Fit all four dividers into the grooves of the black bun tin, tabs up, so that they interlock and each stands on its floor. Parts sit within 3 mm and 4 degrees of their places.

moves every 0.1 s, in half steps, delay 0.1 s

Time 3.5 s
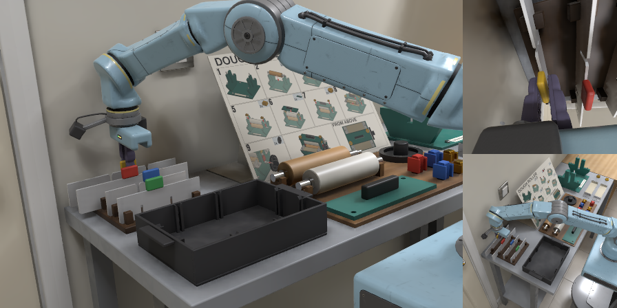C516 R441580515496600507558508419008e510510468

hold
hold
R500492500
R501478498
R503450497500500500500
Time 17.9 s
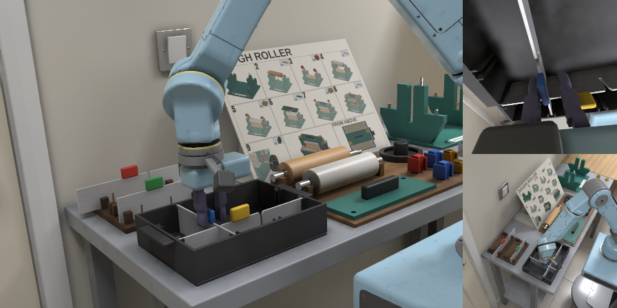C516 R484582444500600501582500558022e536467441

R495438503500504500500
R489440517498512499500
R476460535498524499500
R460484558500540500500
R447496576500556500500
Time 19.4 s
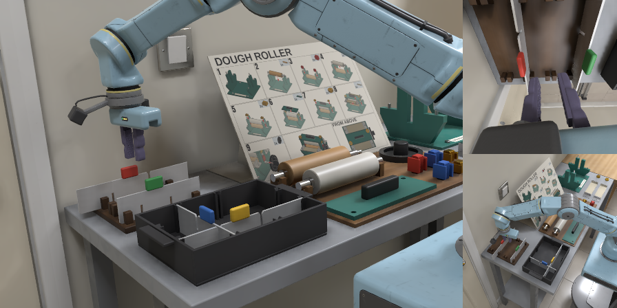C516 R447568498501600500569499427022e514496458

R489512517500512503500
R496506505
R499502502
hold
hold
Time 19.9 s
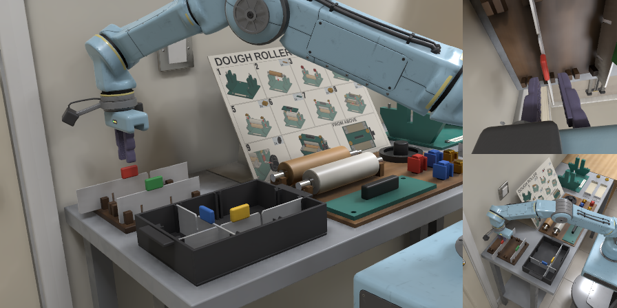C516 R443571503500600500559500419022e511503461

R502510501
R502520504
R502530504501500498500
R502532501
R503530497
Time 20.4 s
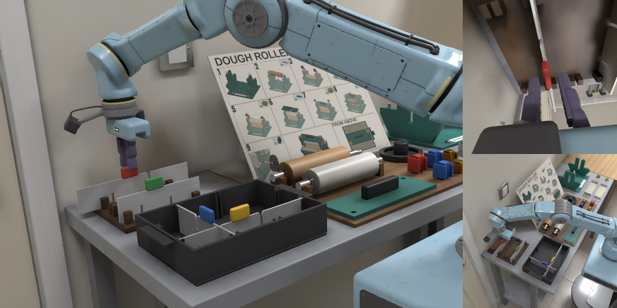C516 R443576504500600501559500419022e511504462

R504524495500500500495
R504516495
R501508496500500500482
R500504497
hold
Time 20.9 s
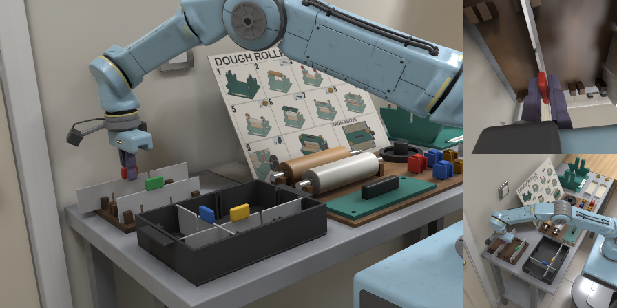C516 R444580503501600501559500419008e510505461

hold
hold
hold
R500498500
R500486500
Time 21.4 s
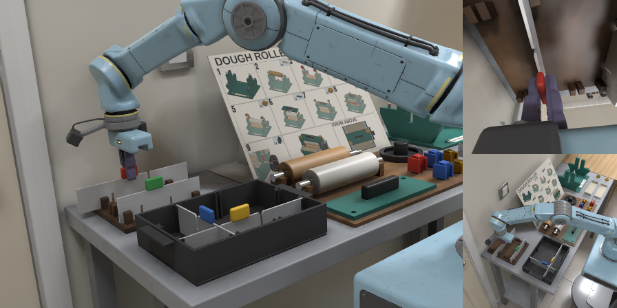C516 R444580503501600501559500419007e510505461

R500466500
R500436500
R501416498
R512418489
R522438477
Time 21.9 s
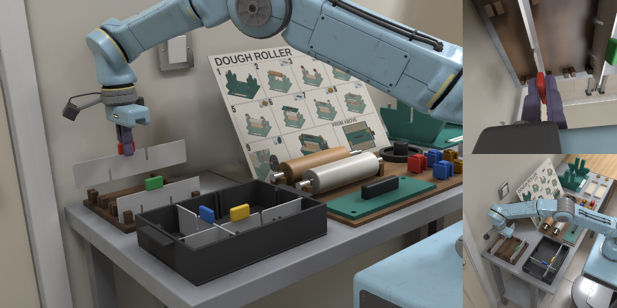C516 R444566503500600501559500419007e512500460

R540466458
R556488442
R569498427e555416452
R578500419500502500500
R586500413
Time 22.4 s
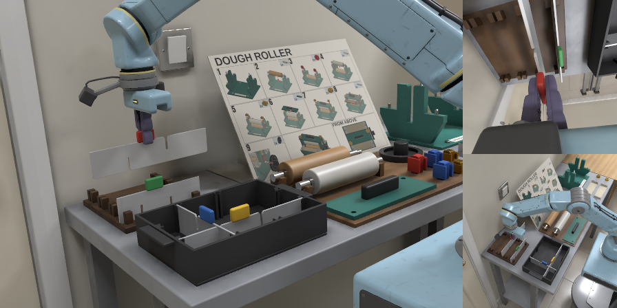C516 R458560488500600501559501419007e522481450

R589500405
R589500405
R591500407
R577504424
R556510442
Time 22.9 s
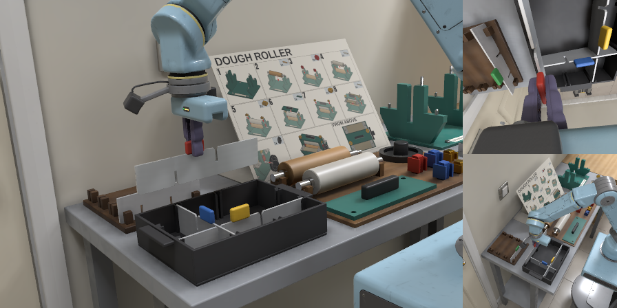C516 R482560463499600501559501419007e541463436

R533518467
R514520486
R503516497
hold
hold
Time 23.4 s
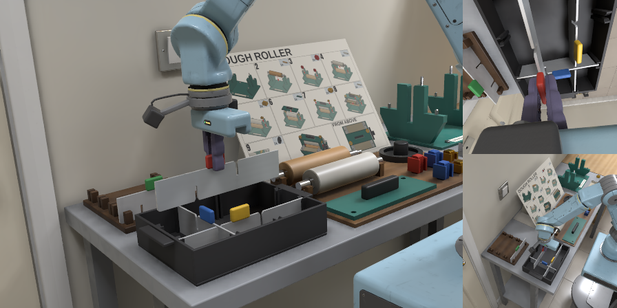C516 R488564457500600501559501419007e546460432

R500500500
R500506500
R498512499
R498518499
R498522499
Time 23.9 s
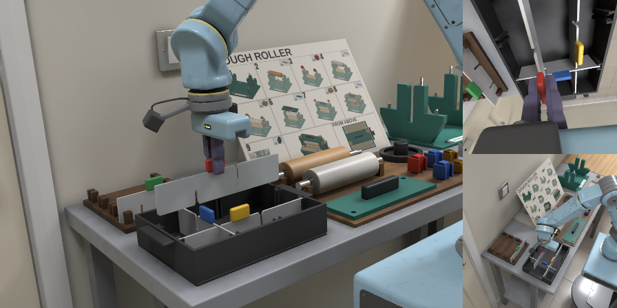C516 R488566457500600501559501419007e545461432

R500520500
R499518502
R500518500
R500520500
R500524500
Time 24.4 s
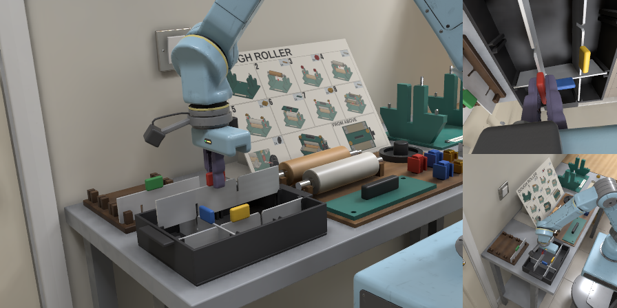C516 R487572457500600501559501419007e541463433

R500530500
R500532500
R500530500
R500524500
R500520500
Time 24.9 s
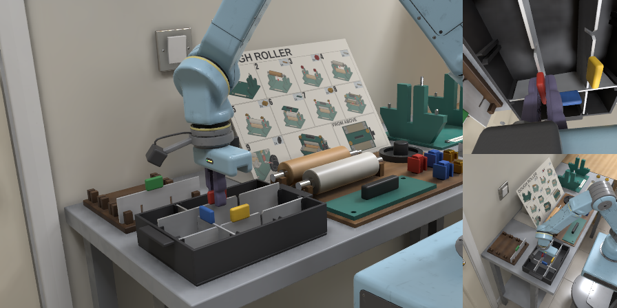C516 R488579457500600501559501419007e537466434

R500512500
R502508501
hold
hold
R499504502500502500515
hold
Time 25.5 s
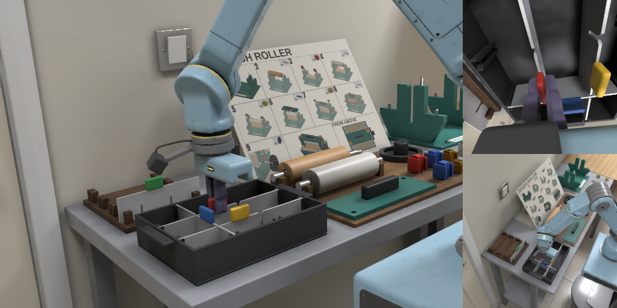C516 R488582457500600501559501419007e535467435

R500502500
hold
R500496500
R499488502
R499474502
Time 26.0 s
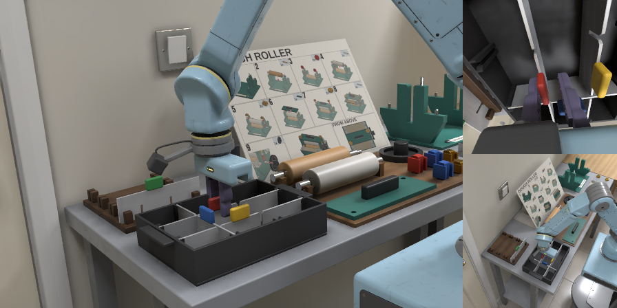C516 R488582457500600501558501418022e534467434

R497452503
R493436505
R482446516
R466466529500498500500
R446488546
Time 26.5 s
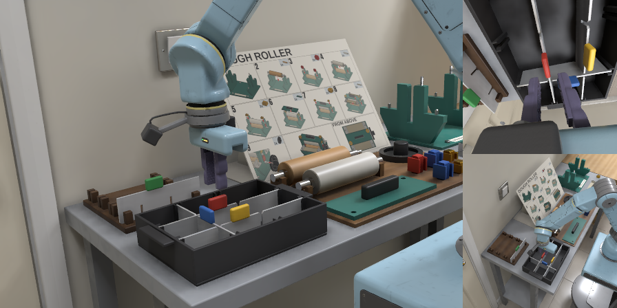C516 R486570459500600501558501418022e540463433

R433496559
R421500570
R416500573
R424502566
R438506555
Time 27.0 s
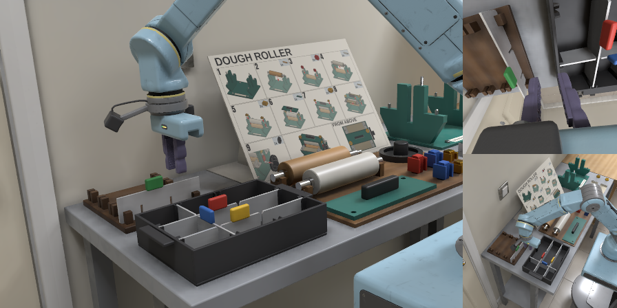C516 R467568475500600501558500419022e528473441

R461510535
R480514517
R493510505
hold
R500500500500498500500
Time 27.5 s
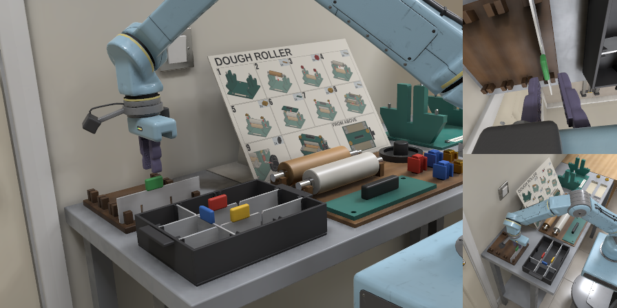C516 R458570483500600501558500419022e521482447

hold
hold
R502512501
R502524501
R502532501
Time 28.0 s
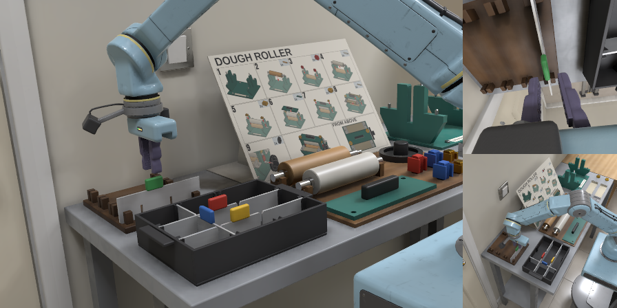C516 R458571483500600501559500419022e521482447

R500532500
R501528498
R504524495500500500495
R504516495
R503510497500500500481
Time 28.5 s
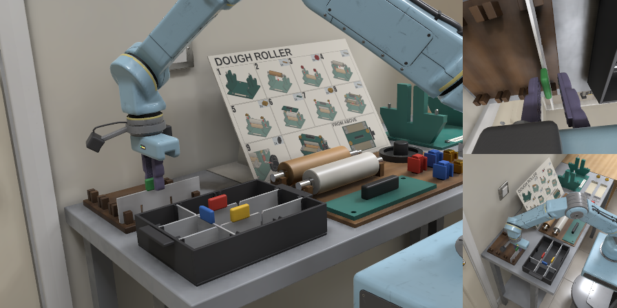C516 R458579483500600501559500419019e519485448

R501504498
hold
hold
hold
hold
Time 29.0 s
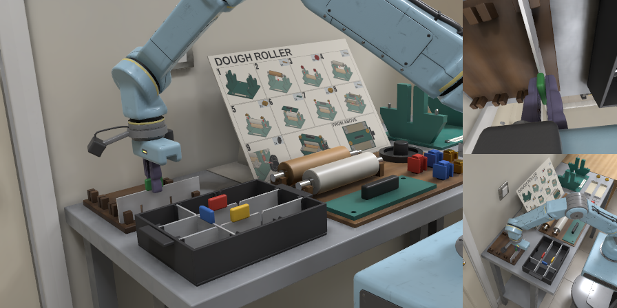C516 R459580483500600501559500419007e518485448

R500498500
R500488500
R500472500
R500444500
R501424498
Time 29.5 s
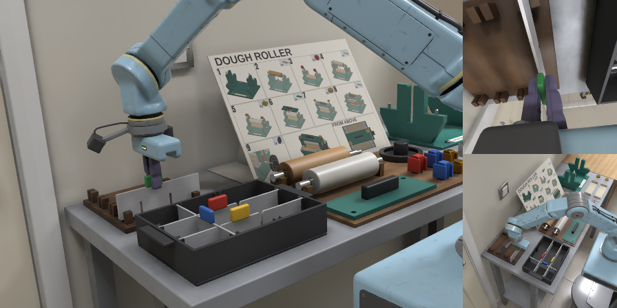C516 R459578483500600501559500419007e519484447

R505420497500494500500
R512432492500486500500
R524458484500472500500
R536482475500458500500e540464502
R552496466500440500500
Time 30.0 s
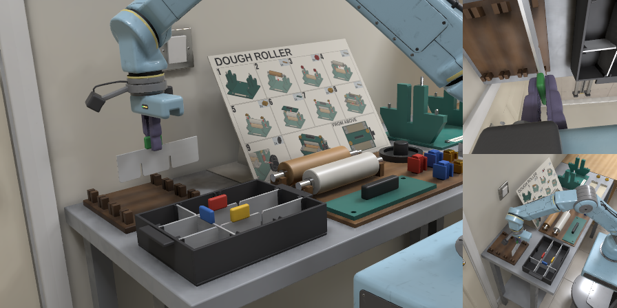C516 R462560481500600501568501426007e527475445

R567500457500426500500
R579500449501420498500
R583500447501418498500
R585500446501416498500
R585500446500416497500
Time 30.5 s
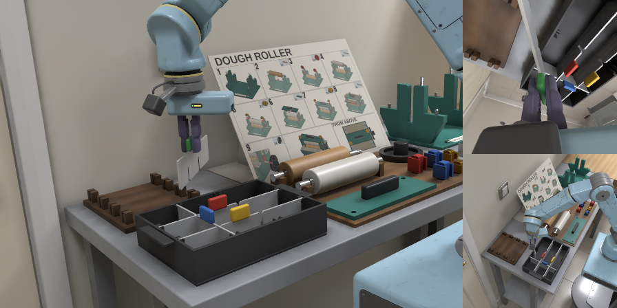C516 R480560469499600501599501485007e543463444

R576500449500420497500
R567502457500426500500
R547508469500444500500
R528514482498466499500
R512518492500482497500
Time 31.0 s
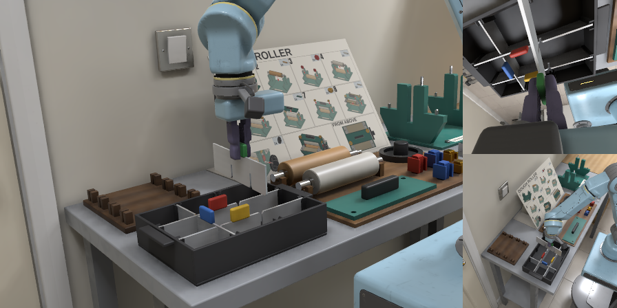C516 R498561457499600501586500552007e558455441

R504516498
R500510500
R500504500
R500500500
hold
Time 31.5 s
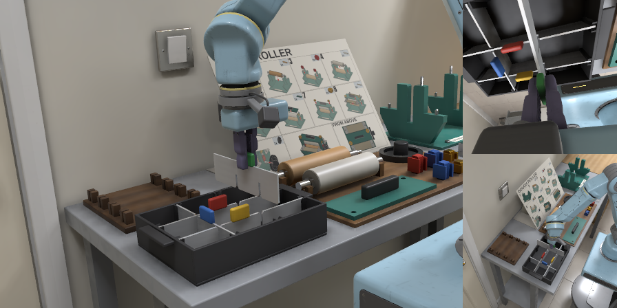C516 R500564456501600501581499558007e557456441

R500500500
R500506500
R498512499499500502500
R498518499
R500522500
R500522500
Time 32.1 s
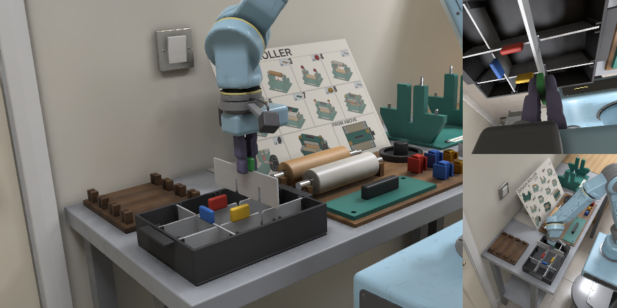C516 R500566455500600500581500558007e556456442

R500518500
R500518500
R500520500
R500526500
R500530500
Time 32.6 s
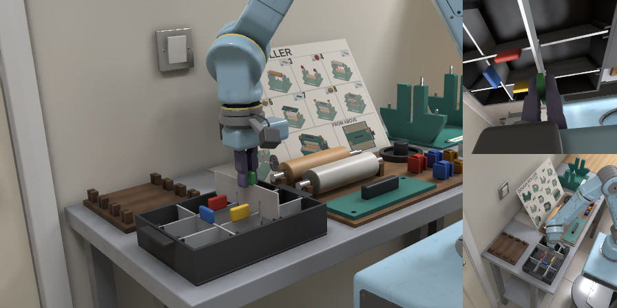C516 R500572455500600500581500558007e552458443

R500532500
R500530500
R500524500
R500518500
R500512500
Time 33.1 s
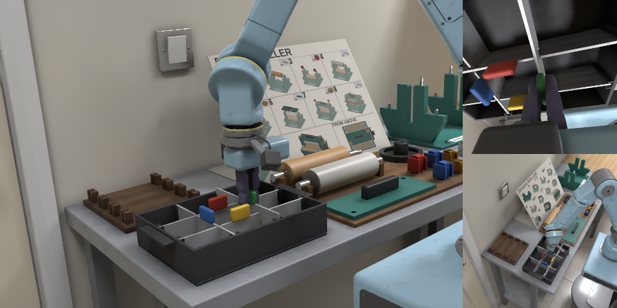C516 R500580455500600500581500558007e546462445

R500510500
hold
hold
R500500500
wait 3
R500500500500500500515
hold
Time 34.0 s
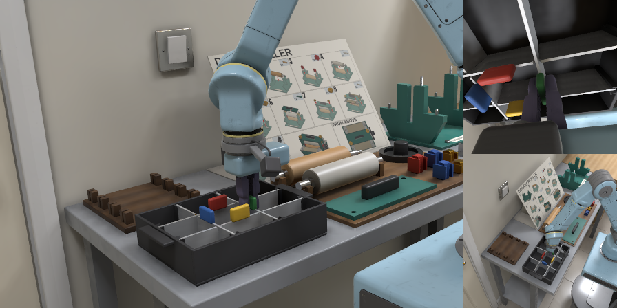C516 R500582455500600500581500558007e544462446

hold
hold
hold
R498492499
R498482499
R498462499
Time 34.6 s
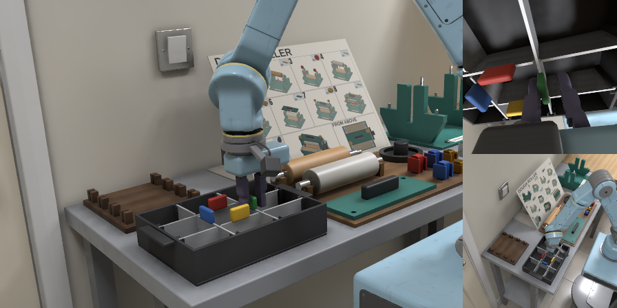C516 R500581455500600500581500558022e545462445

R500442500500500500540
R500424500500500500540
R500416500500500500540
R500418500500500500535
R498424499
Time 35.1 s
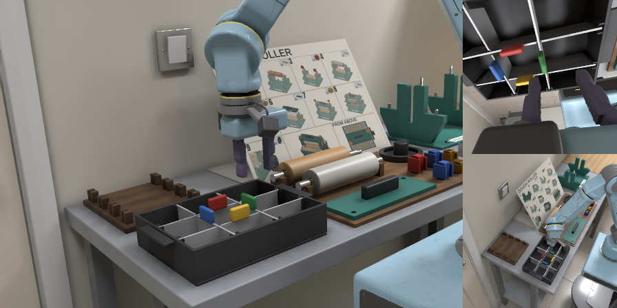C516 R500565455500600500581500558050e556456441

R498444499
R500468500
R500488500
R500496500
R500500500
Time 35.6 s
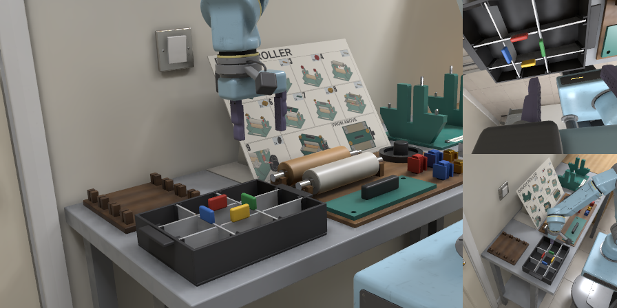C516 R500552455500600500581500558072e564453438

hold
hold
hold
hold
hold
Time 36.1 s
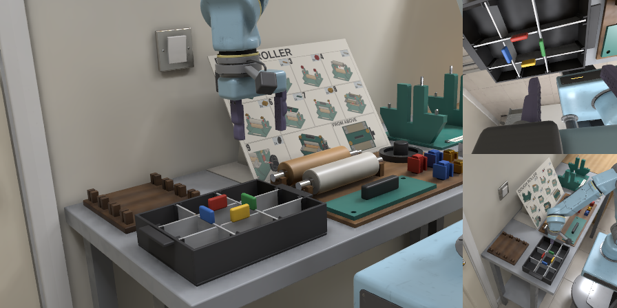C516 R500552455500600500581500558072e564453438

hold
hold
hold
hold
hold
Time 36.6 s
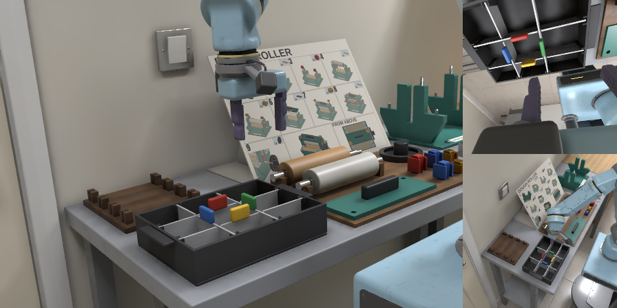C516 R500552455500600500581500558072e564453438

done
